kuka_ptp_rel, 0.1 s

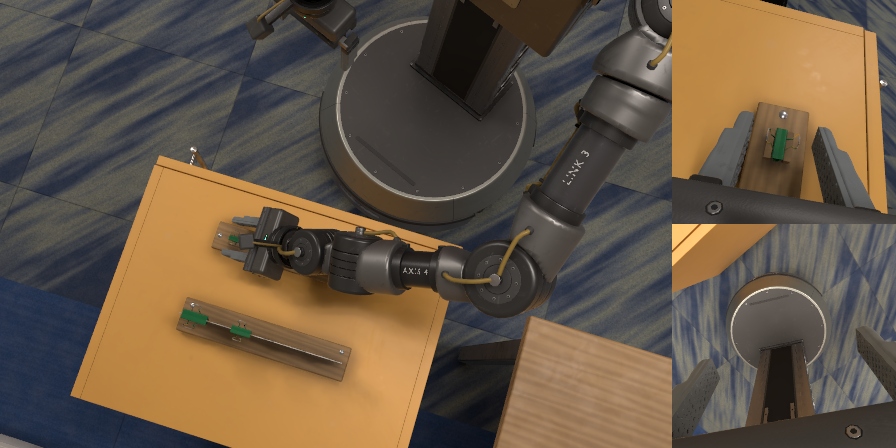R joints 142 -7 -136 144 -21 3 -141, 301 -99 308, 0 0 -100, 0 -100 0, 110. L joints 64 14 -108 73 -12 -5 -109, 585 -45 43, 30 -68 -67, -92 -40 0, 48. Torso joints 760. Camera 636 225 1321, -14 -12 -98, -65 76 0

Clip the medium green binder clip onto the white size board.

L: PTP_REL {A1 -0.03, A2 -0.03, A3 0.00, A4 -0.10, A5 0.02, A6 0.08, A7 -0.03}
L: GRIP(20.0)
